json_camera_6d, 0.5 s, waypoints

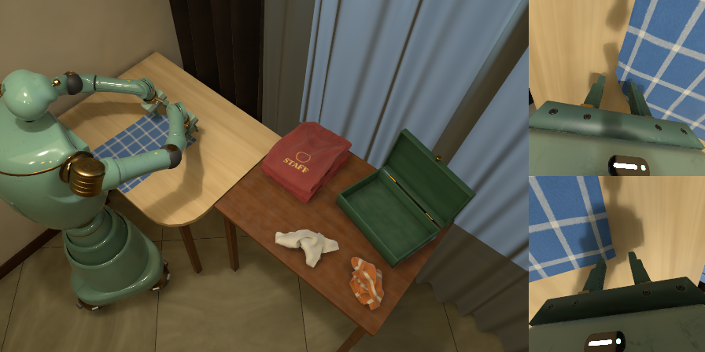R -335 -196 1975, 16 34 93, 64 -75 16, 41. L -493 -313 2046, 16 34 93, -64 75 -17, 41. Base. Camera 1615, 2 -54 -84
{"right": {"position": [-0.335, -0.196, 1.975], "rotation": [-0.753, -0.566, 0.336, 0.638, -0.753, 0.162], "gripper": 0.041}, "left": {"position": [-0.493, -0.313, 2.046], "rotation": [0.754, 0.562, -0.339, -0.636, 0.754, -0.165], "gripper": 0.041}, "base": [0.000, 0.000, 0.000]}

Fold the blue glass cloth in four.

{"right": {"position": [-0.340, -0.208, 1.945], "rotation": [-0.753, -0.565, 0.336, 0.638, -0.752, 0.165], "gripper": 0.040}, "left": {"position": [-0.498, -0.325, 2.017], "rotation": [0.755, 0.562, -0.339, -0.636, 0.753, -0.168], "gripper": 0.040}, "base": [0.000, 0.000, 0.000]}
